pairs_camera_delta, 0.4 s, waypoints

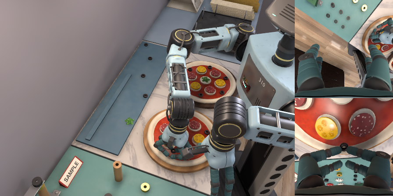R 84 204 1066, -10 78 62, 89 35 -29, 8, tips 19 -12 109, 19 13 109, -19 11 108, -19 -11 108. L 166 190 778, -2 68 74, -22 -72 66, 112, tips 19 66 131, 19 -66 131, -19 -66 131, -19 66 131. Base. Camera 964, 2 -68 -73

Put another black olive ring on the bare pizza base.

R: position x=+4 y=+16 z=+11 rotation rx=-0.3 ry=-0.2 rz=-0.3 grip=-3 thumb thumb_x=+0 thumb_y=+1 thumb_z=+0 index index_x=+0 index_y=-2 index_z=-1 middle middle_x=+0 middle_y=+0 middle_z=+0 ring ring_x=+0 ring_y=+0 ring_z=+0 | L: position x=+0 y=+0 z=+0 rotation rx=-0.1 ry=+0.0 rz=+0.0
